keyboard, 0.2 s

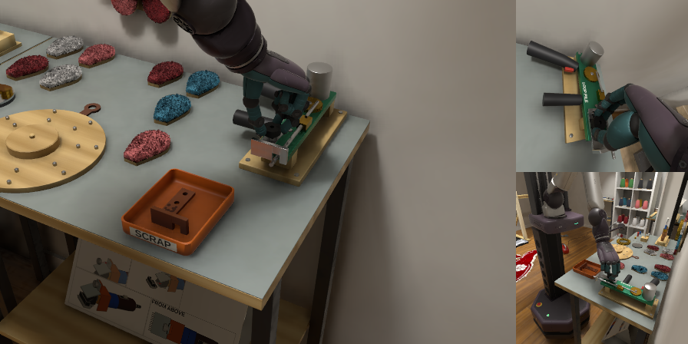R 36 440 702, -1 100 0, 86 0 50, 18, tips 14 30 124, 24 62 125, 6 64 125, -10 42 56, -22 42 51. Base. Camera 519, 2 60 80, 100 -4 0

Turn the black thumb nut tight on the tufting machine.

> d1 e11 x15
